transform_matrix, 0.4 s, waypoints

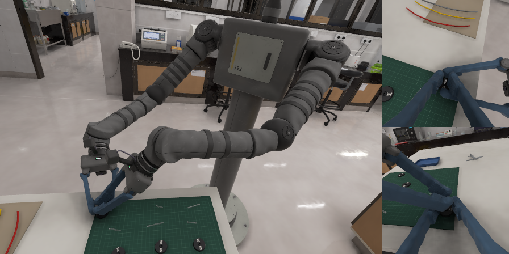R 731 -144 822, 56 76 -33, 80 -60 0, 26. L 736 -136 840, 55 -42 -72, -62 -78 -2, 10. Camera 907 189 1312, -75 -40 -53, -53 84 12
right matrix: 0.199 0.803 0.562 0.731 0.268 -0.596 0.757 -0.144 0.943 0.000 -0.334 0.822; gripper: 0.026
left matrix: 0.560 -0.620 0.550 0.736 -0.458 -0.785 -0.418 -0.136 0.691 -0.018 -0.723 0.840; gripper: 0.010

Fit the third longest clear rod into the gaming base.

right matrix: 0.199 0.805 0.559 0.731 0.272 -0.594 0.757 -0.144 0.941 0.002 -0.337 0.820; gripper: 0.024
left matrix: 0.574 -0.626 0.528 0.737 -0.456 -0.780 -0.429 -0.138 0.680 0.006 -0.733 0.843
